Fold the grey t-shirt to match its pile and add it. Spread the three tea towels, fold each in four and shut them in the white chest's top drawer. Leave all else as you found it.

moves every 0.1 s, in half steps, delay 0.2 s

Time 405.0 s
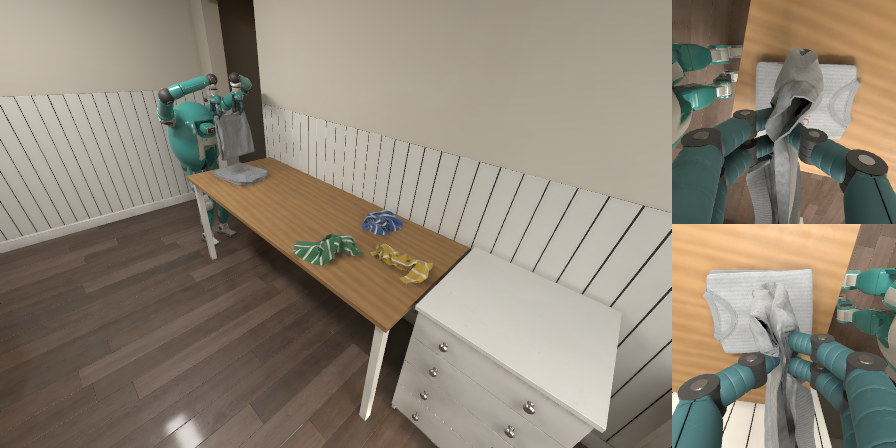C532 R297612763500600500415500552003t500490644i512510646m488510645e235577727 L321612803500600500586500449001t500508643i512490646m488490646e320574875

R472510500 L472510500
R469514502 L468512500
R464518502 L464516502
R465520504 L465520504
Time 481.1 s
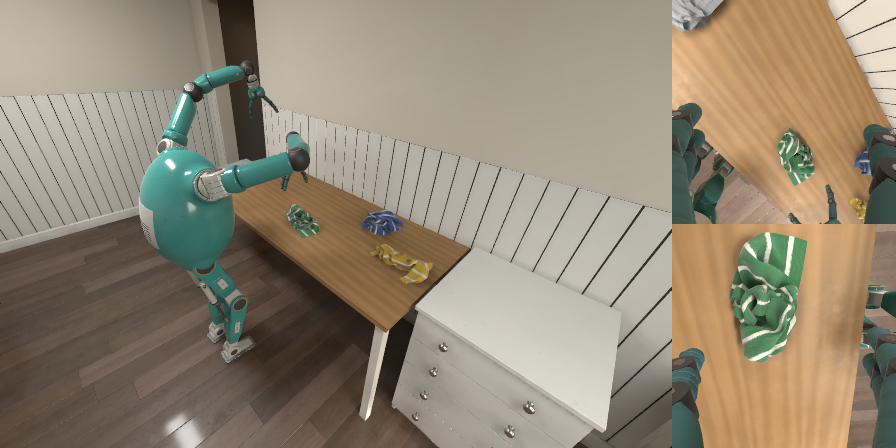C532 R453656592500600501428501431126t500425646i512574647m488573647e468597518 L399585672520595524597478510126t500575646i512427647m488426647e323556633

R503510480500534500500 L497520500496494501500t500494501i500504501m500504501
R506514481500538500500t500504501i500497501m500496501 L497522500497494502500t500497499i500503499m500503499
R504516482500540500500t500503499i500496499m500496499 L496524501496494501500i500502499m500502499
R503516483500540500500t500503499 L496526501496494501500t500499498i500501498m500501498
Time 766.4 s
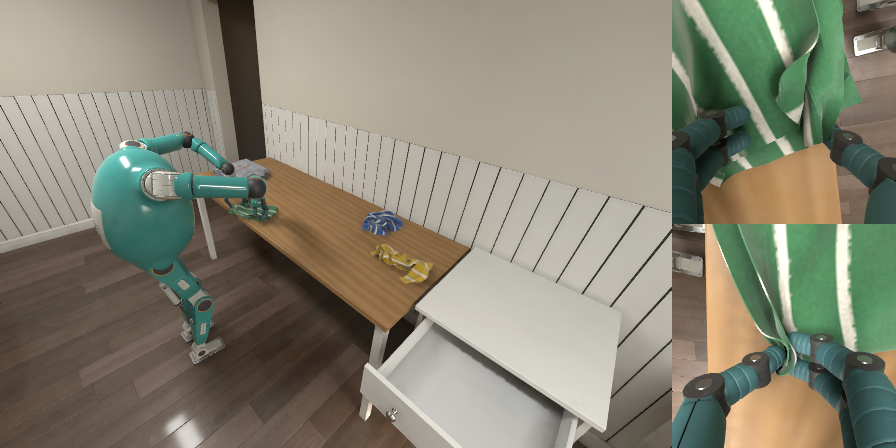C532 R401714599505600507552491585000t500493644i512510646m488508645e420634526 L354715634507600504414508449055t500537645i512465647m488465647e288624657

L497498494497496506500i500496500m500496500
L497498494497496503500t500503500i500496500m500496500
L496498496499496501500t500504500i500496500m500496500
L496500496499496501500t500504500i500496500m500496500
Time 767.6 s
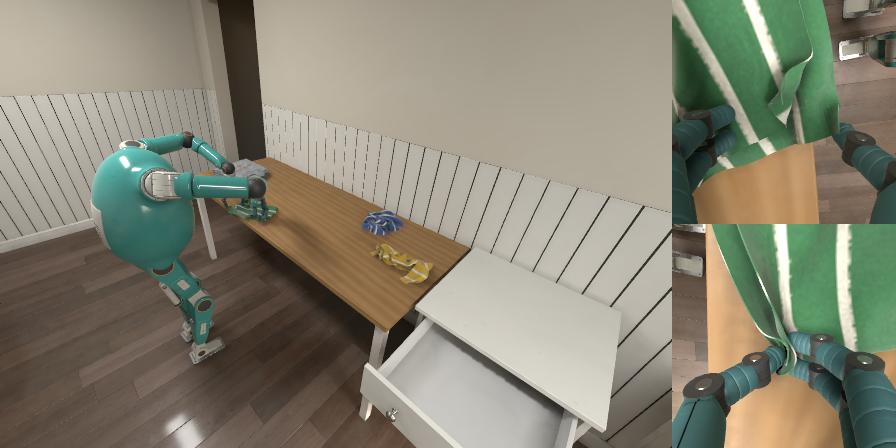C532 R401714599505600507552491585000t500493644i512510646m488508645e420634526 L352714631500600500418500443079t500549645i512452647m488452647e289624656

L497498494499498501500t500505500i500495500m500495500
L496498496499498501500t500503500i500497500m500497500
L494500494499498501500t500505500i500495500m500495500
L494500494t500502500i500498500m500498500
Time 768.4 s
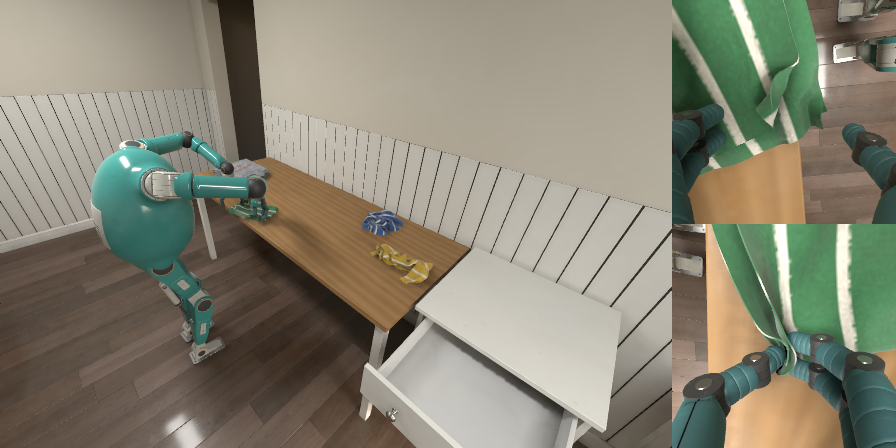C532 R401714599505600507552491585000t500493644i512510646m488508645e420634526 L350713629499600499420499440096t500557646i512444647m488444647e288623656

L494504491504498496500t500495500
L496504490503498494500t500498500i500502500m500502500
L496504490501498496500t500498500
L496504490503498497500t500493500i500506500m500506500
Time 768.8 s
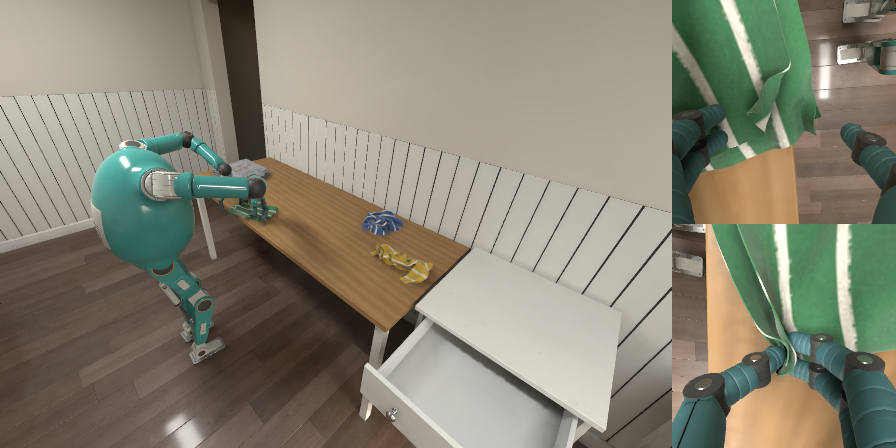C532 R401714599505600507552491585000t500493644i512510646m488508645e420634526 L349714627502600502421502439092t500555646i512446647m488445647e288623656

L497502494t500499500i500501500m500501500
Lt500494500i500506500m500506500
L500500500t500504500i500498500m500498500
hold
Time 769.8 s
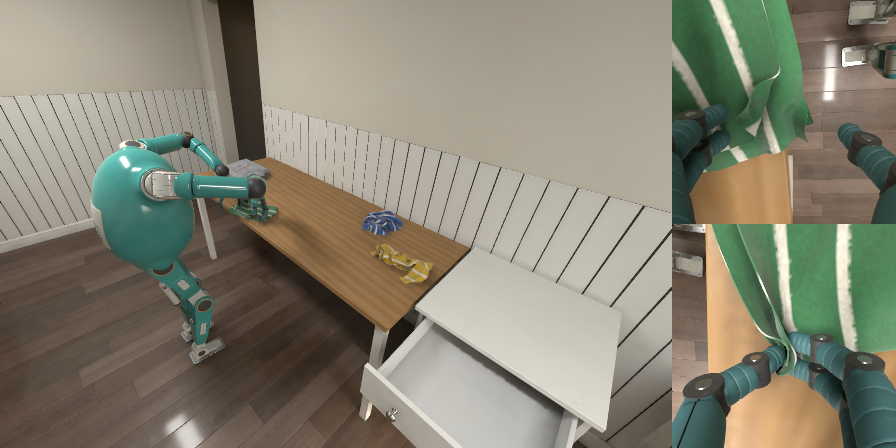C532 R401714599505600507553491585000t500493644i512510646m488508645e420634526 L349715625504600503422505438089t500553646i512448647m488447647e288624657

hold
L501504499503500497500i500501500m500501500
L501506499503500494500
L500508497504500493500
L499508499509498492500t500499500i500499500m500499500
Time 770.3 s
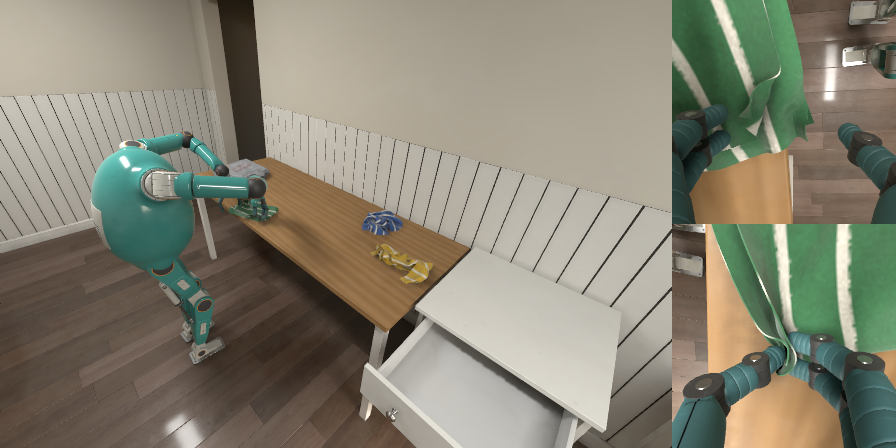C532 R401714599505600507553491585000t500493644i512510646m488508645e420634526 L349715625506600505422507438089t500553646i512448647m488448647e287624657

L499508496510500490500t500495500i500502500m500502500
L499508496507500490500t500499500i500499500m500499500
L499508496507500490500t500497500i500502500m500502500
L497508497509500489500t500502500i500499500m500499500
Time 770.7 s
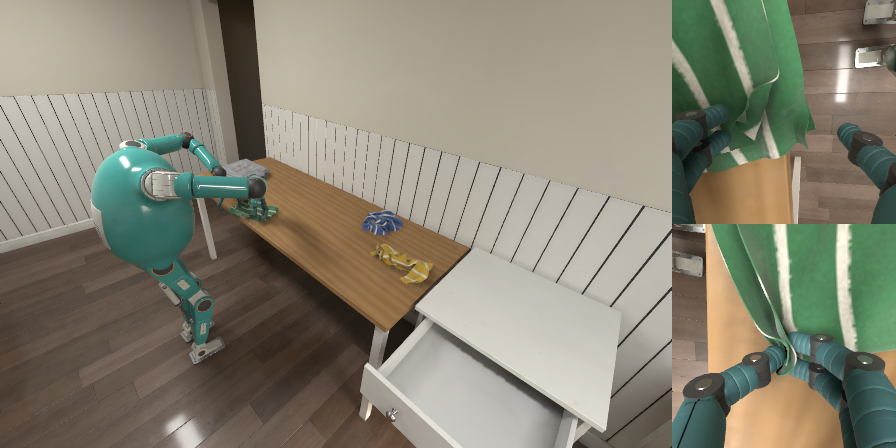C532 R401714599505600507552491585000t500493644i512510646m488508645e420634526 L349717624512599510423516439086t500551646i512448647m488448647e287625657

L496508496509500489500t500497500i500503500m500503500
L496508496509500489500t500499500
L494506494510500490500t500498500i500502500m500502500
L493506493510502490500t500493500i500505500m500505500
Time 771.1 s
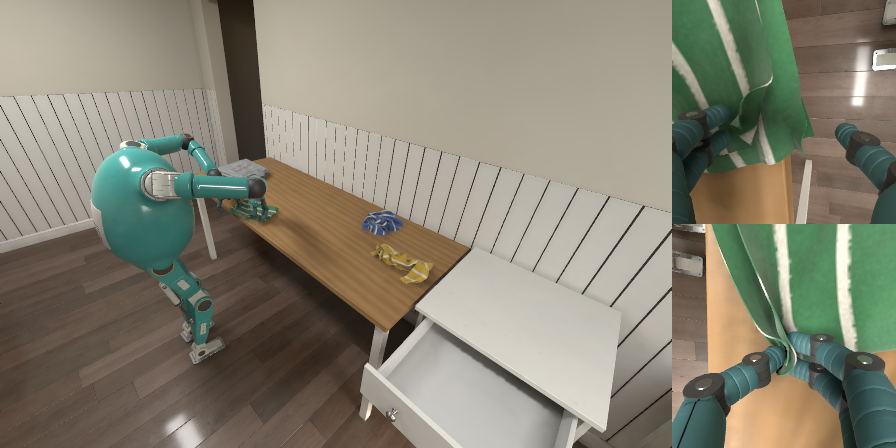C532 R401714599505600507552491585000t500493644i512510646m488508645e420634526 L348718623519597515424524440085t500551646i512449647m488449647e286627657

L496508493509502489500t500501500i500500499m500501500
L496508493510500487500t500496500i500504500m500504500
L494508494510500487500t500501500i500501500m500501500
L494508494510500487500t500498500i500504500m500503500
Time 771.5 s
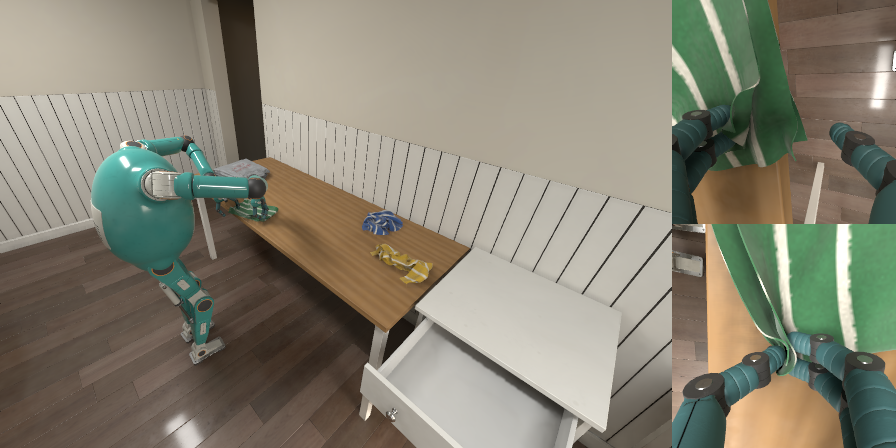C532 R401714599505600507552491585000t500493644i512510646m488508645e420634526 L348720622528593522427536442078t500547646i512452647m488453647e285631657

L497504497507500490500m500503500e501510499
L501502499503500494500m500502500
L506498503503500497500t500493500i500506500m500506500
L503500503503500497500t500497500i500505500m500505500
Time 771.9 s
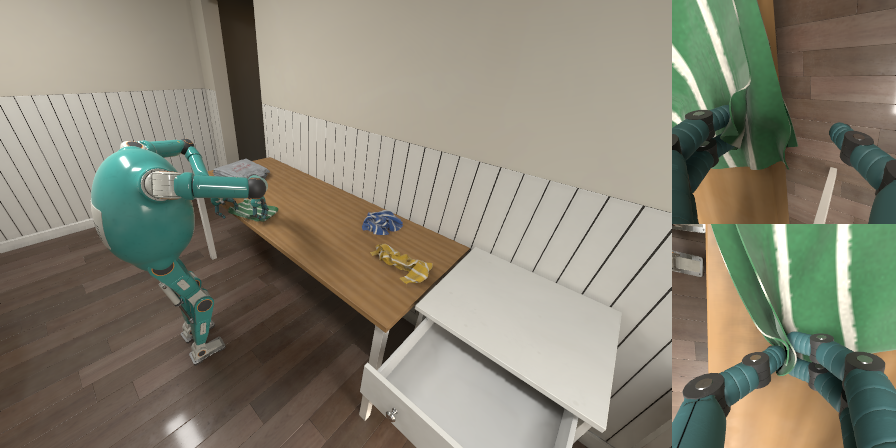C532 R401714599505600507552491585000t500493644i512510646m488508645e420634526 L347721621536589528430545445073t500546646i512456647m488455647e285634657

L501500504503502497500t500496500m500505500
L501502504503502497500t500497500i500503500
L503500503503500497500i500503500m500503500
L504500501503500497500t500497500
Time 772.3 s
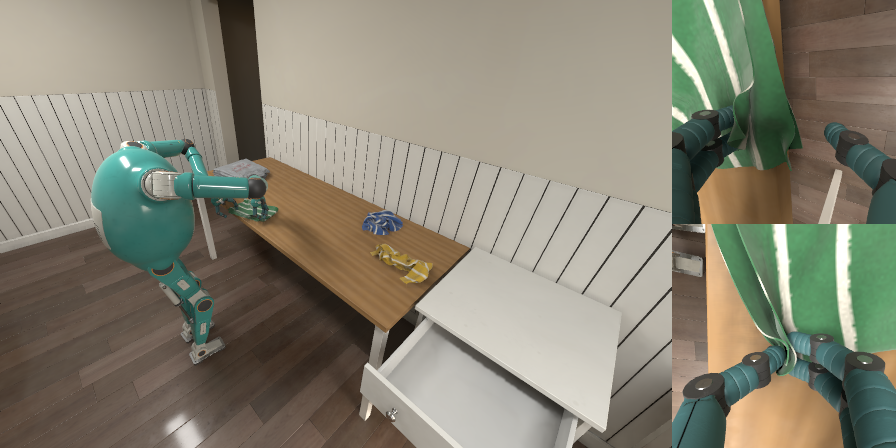C532 R401714599505600507552491585000t500493644i512510646m488508645e420634526 L348721622538588529430548446064t500541646i512460647m488460647e284634657

L504500501501502496500t500492499i500507499m500507499
L503500503503500494500t500495500i500505500m500505500
L503500503504500496500t500495500i500505500m500505500
L501500501504502496500t500496500i500503500m500503500
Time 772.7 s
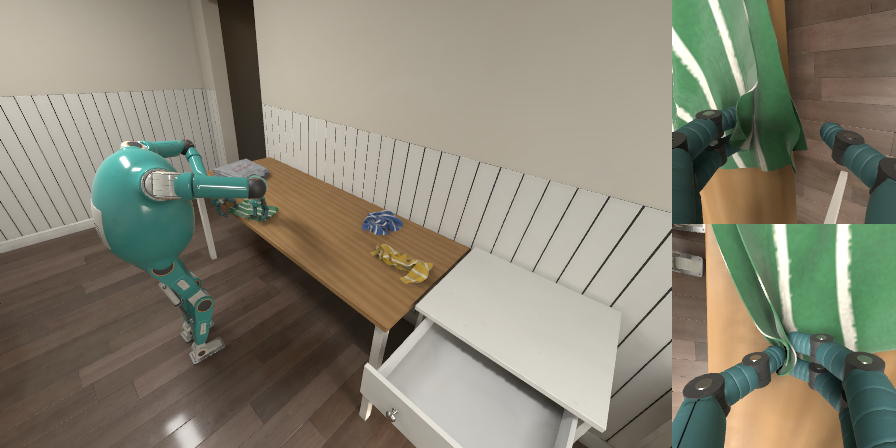C532 R401714599505600507553491585000t500493644i512510646m488508645e420634526 L349721622540586531432551448053t500535645i512465646m488465646e284635657

L501500501t500499500i500501500
Lm500501500
hold
hold
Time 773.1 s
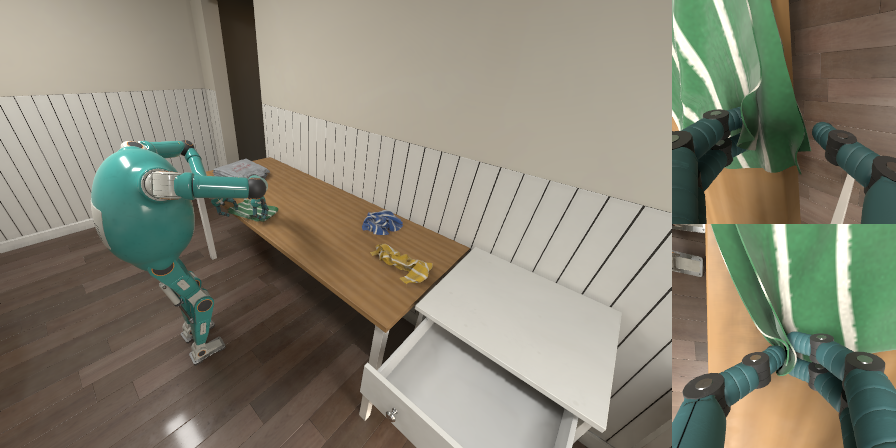C532 R401714599505600507552491585000t500493644i512510646m488508645e420634526 L349721623543584532433554449047t500532645i512468646m488469647e284636657

L503500500499498501500t500498500i500501500m500502500
L504498501497496503500t500494499i500504500m500505499
L504496501497496503500t500499500i500501500m500501500
L504496501497496503500t500495499i500504499m500504499
L506496500496496504500t500498500i500503500m500503500
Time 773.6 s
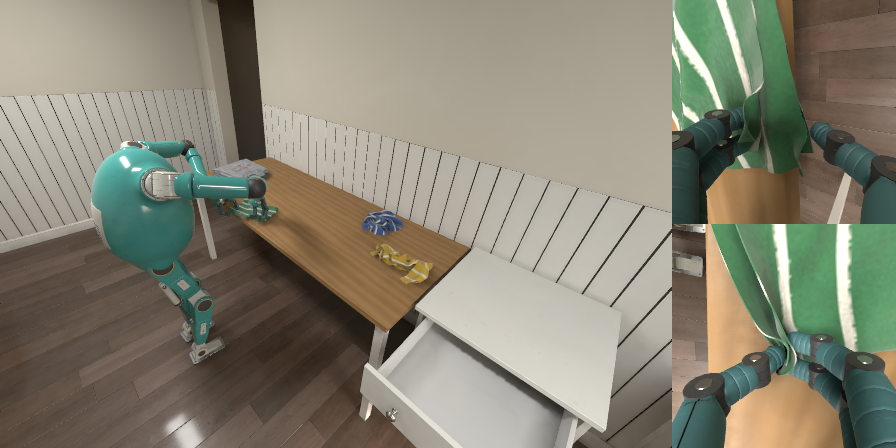C532 R401714599505600507552491585000t500493644i512510646m488508645e420634526 L350720623541585532433552447041t500529645i512470646m488471646e285636657

L506496500496498504500t500496500i500504500m500504500
L504496501496496504500t500497501i500503501m500504501
L504496501496496507500t500496501i500504501m500504501
L504496501494498508500i500504500m500504500
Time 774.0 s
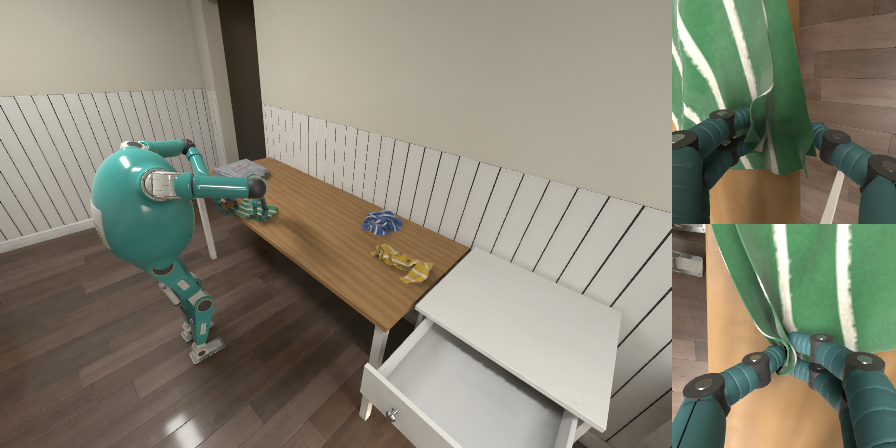C532 R401714599505600507552491585000t500493644i512510646m488508645e420634526 L350720623538587531433549444035t500526645i512474646m488474646e285634656

L504496501491500508500t500497499i500502499
L504496504490498510500t500491497i500507498m500508498
L504496501490498513500t500486495i500511497m500511497
L504496501488500514500t500486495i500511497m500511496
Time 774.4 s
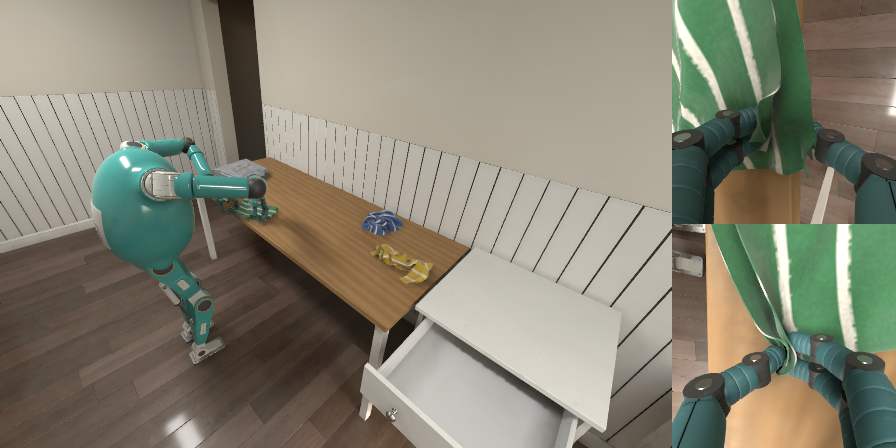C532 R401714599505600507552491585000t500493644i512510646m488508645e420634526 L351719624531591526431540440025t500521645i512478646m488479646e287631656

L504496501488500514500t500490497i500508498m500509497
L503498503488500514500t500494499i500506499m500507499
L503498500487500513500m500506499
L503496503488498511500t500495499i500506499m500507499
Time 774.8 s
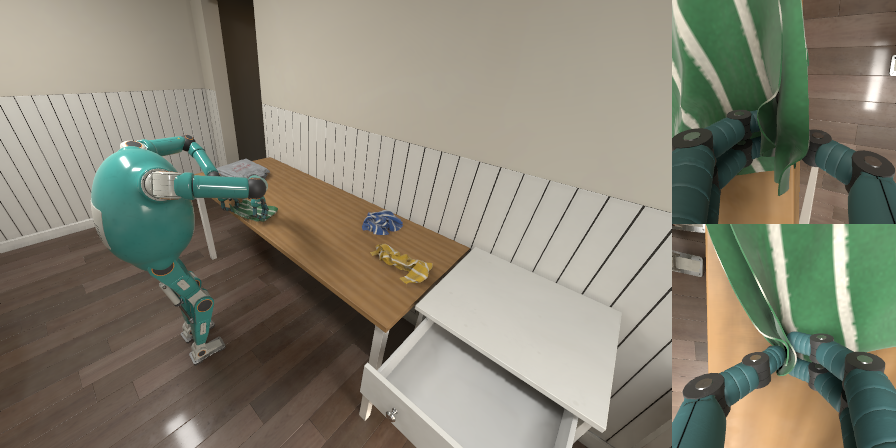C532 R401714599505600507553491585000t500493644i512510646m488508645e420634526 L352718624521596518427528437005t500509641i512487644m488487644e288628656

L504498504491498511500t500494498m500507498
L506500503493500510500t500493497i500506498m500507498
L503498503491500508500i500506498m500508498
L504498504490500510500t500492497
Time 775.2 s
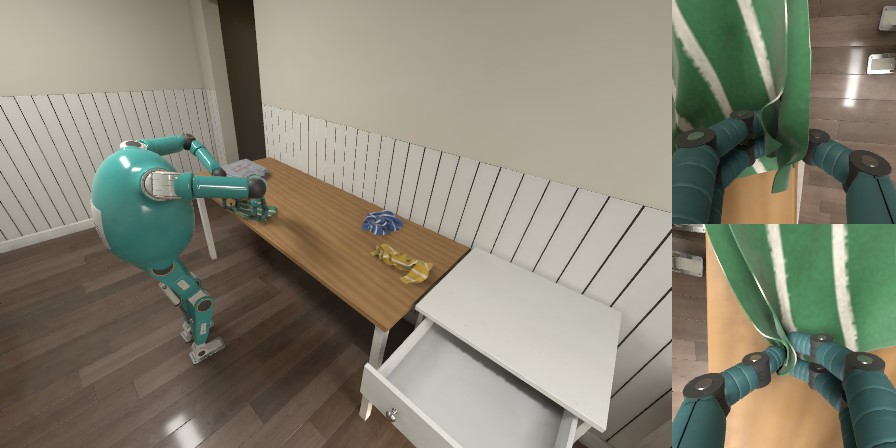C532 R401714599505600507553491585000t500493644i512510646m488508645e420634526 L353717624513598512426517435003t500509642i512489644m488489645e290626656

L504498504488500511500i500507498
L503498503491498508500
L503500503t500491496m500508497
L503500503499496504500i500507498
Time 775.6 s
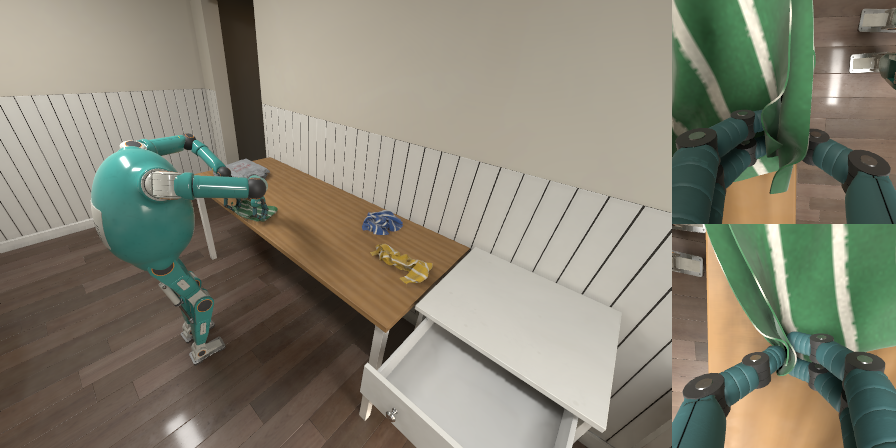C532 R401714599505600507552491585000t500493644i512510646m488508645e420634526 L353717625506600504426507434003t500509643i512489644m488489645e291626655

L503500503
L503500503499498501500
hold
hold
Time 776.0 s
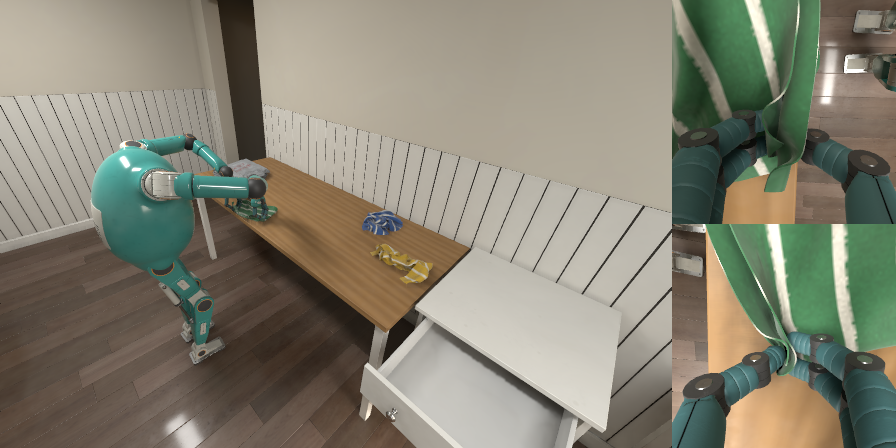C532 R401714599505600507552491585000t500493644i512510646m488508645e420634526 L354717625504600504427505432002t500509643i512490645m488489645e291626655

hold
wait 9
R500494500 L501494501
R501488501 L503486503501504499500
R501480501 L503476506504506499500e500476500
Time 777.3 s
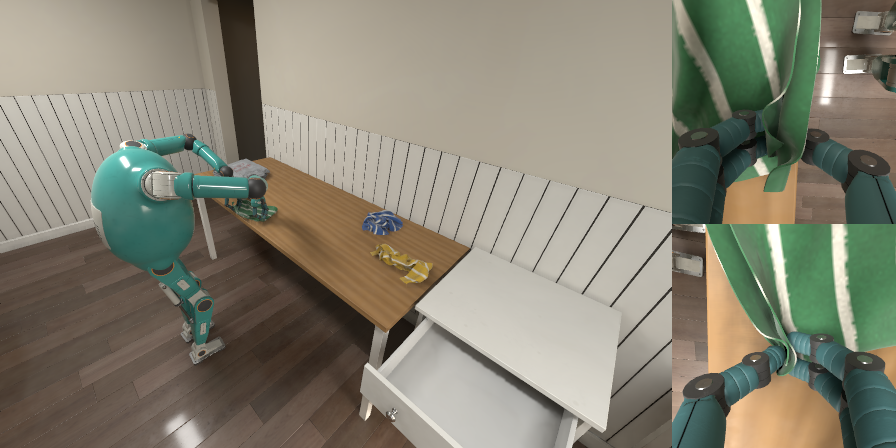C532 R401714599505600507552491585000t500493644i512510646m488508645e420634526 L354717625504600503427505432002t500509643i512490645m488489645e291626655

R501476501 L504472507504508499500m500508497
R504476501 L506470509503508497500
R503478503500502500500 L505472511503506497500
R504478504 L507474513503504500500
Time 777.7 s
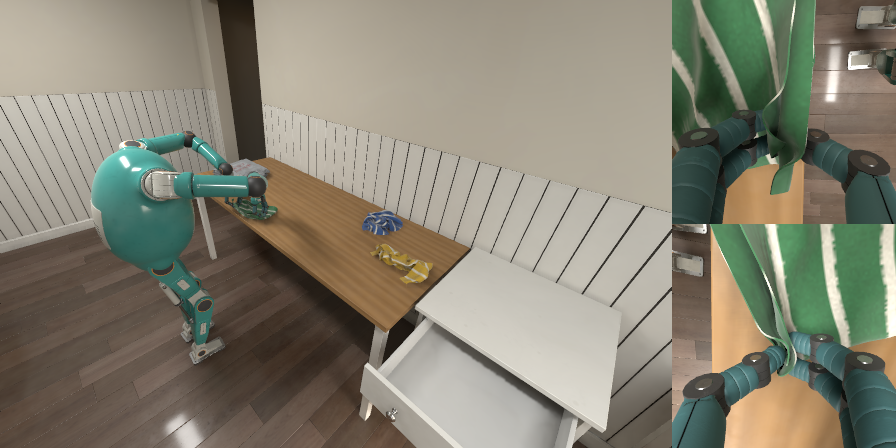C532 R401710599505600507553491585000t500493644i512510646m488508645e420632525 L355711627505600506424508436002t500509643i512490645m488490645e291622655

R504478504501502499500 L511474514503504500500
R504480504 L514476517501504499500
R506482506501500499500 L512478519501502499500
R507482507501502499500 L514478520503502497500
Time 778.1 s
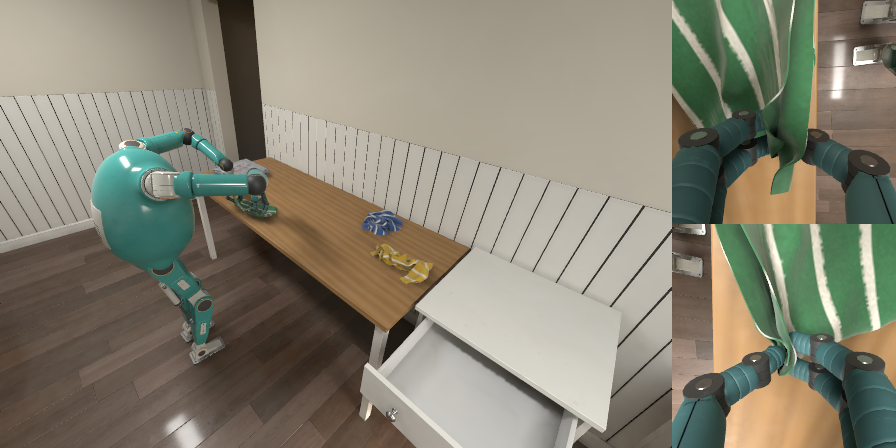C532 R402705600506600508554490584000t500493644i512510646m488508645e421630525 L356706630507600507422510439002t500509643i512490645m488490645e290619656

R507482507503502497500 L515480521
R506488506 L514486517501502499500
R504494504 L508492511
L504496504
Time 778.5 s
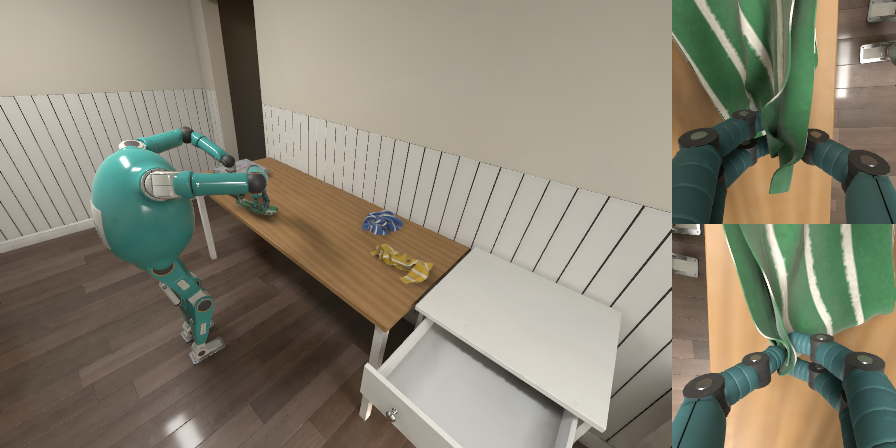C532 R403701602508599510554488583000t500493644i512510646m488508645e421628525 L360701634508599509421512440002t500509643i512490645m488490645e290616656

R500498500
L500500500
hold
hold
hold
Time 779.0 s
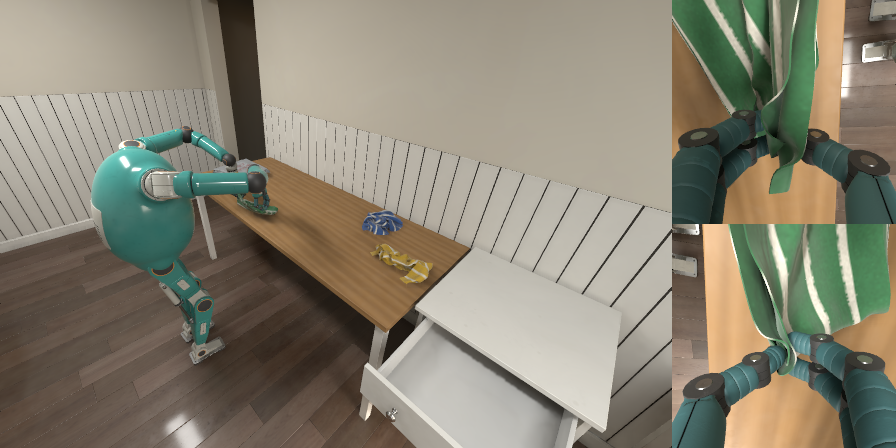C532 R404700602507599510554488583000t500493644i512510646m488508645e421627525 L360701635508599509421512440002t500509643i512490645m488490645e290616655

R503498500
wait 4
R501490501500502500500 L504490504
R500478503 L508478509
R501466504500502500500 L511466512500498500500
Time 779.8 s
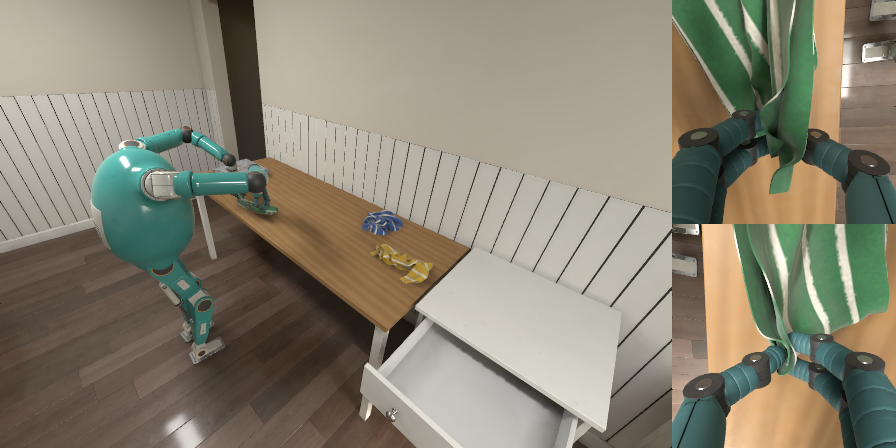C532 R404700602507599510554488583000t500493644i512510646m488508645e421627525 L360700635508599509421512440002t500509643i512490645m488490645e290616655

R501462504499504499500 L511460514
R501458504 L510456513500498500500
R500456503500504500500 L507456510
R499456501500506500500e499472501 L504456507500498500500
